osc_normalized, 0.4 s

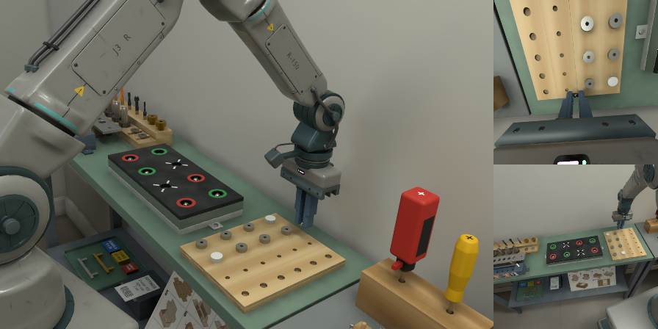R 590 -103 61, 0 0 -100, 23 97 0, 10. Base. Camera -146 -526 552, 72 56 -42, 64 -77 6

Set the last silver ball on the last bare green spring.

[0.046, 0.566, 0.114, 0.000, 0.000, 0.000, 0.89, 0.000, 0.000, 0.000]
